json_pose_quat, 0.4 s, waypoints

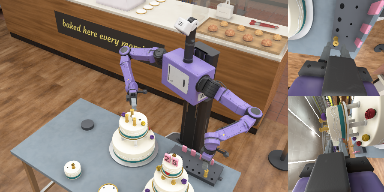R 461 -41 941, 52 85 0, 0 0 -100, 22. L 370 521 843, 0 -1 -100, -95 -32 0, 35. Base. Camera 1330 1168 2202, -48 -62 -62, -79 61 1
{"right": {"position": [0.461, -0.041, 0.941], "rotation": [0.682, -0.680, 0.192, -0.192], "gripper": 0.022}, "left": {"position": [0.370, 0.521, 0.843], "rotation": [0.003, 0.813, -0.583, 0.004], "gripper": 0.035}, "base": [0.000, 0.000, 0.000]}

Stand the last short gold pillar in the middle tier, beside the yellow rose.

{"right": {"position": [0.461, -0.042, 0.941]}, "left": {"position": [0.368, 0.528, 0.794], "rotation": [0.001, 0.813, -0.583, 0.001]}}
